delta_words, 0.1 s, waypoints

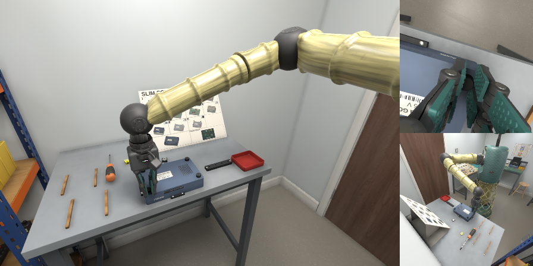R -160 413 446, 1 100 -1, -90 0 -43, 13. Base. Camera 472, 0 44 90, 100 -1 0

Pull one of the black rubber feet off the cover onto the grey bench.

R up 1 away 1 tipnear 3 tipright 1 close 13 B500500500
